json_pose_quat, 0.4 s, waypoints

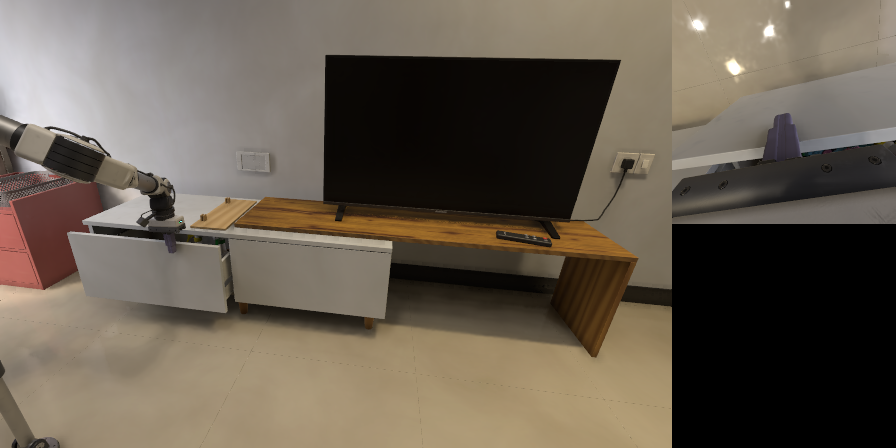R 650 -248 368, -2 -6 -100, -7 100 -6, 0. Base. Camera -245 -1028 905, 91 19 -38, 22 -98 3
{"arm": {"position": [0.650, -0.248, 0.368], "rotation": [0.009, 0.033, -0.999, 0.031], "gripper": 0.000}, "base": [0.000, 0.000, 0.000]}

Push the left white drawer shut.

{"arm": {"position": [0.691, -0.245, 0.369], "rotation": [-0.035, 0.030, -0.998, 0.030]}}
